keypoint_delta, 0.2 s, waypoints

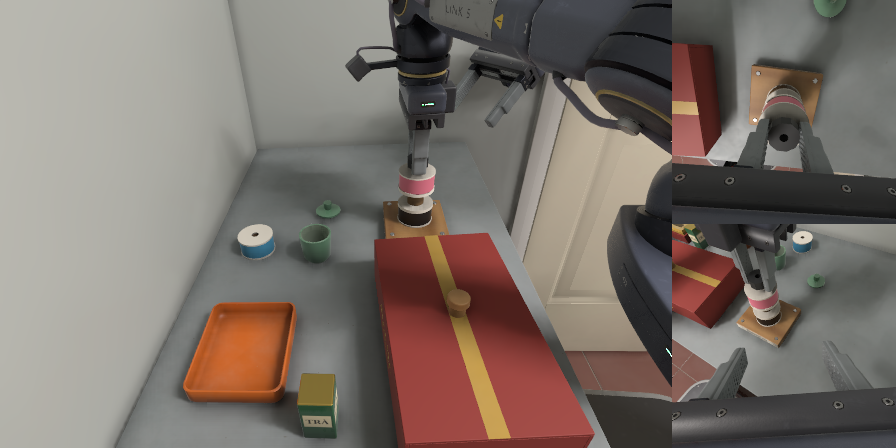R 211 258 664, -63 67 -39, -52 0 85, 78. L 105 290 559, 0 100 0, 1 0 100, 30. Base. Camera 415, -4 58 81, 100 6 0

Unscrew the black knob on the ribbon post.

R500500500 L500500500490500468510500532 B500500500
